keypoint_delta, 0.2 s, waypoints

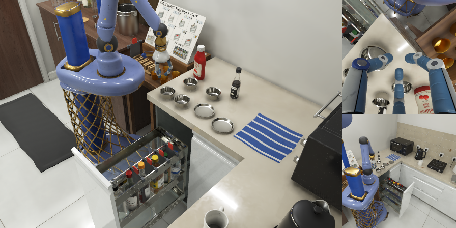R -47 898 1409, 1 100 0, 46 0 89, 27, tips 0 -22 147, 18 11 146, -19 11 146. Base. Camera 1480, 0 65 76, 100 -1 0

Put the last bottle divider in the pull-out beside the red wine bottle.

R505491552500501497500500508t500500500i500500500m500500500 B500500500
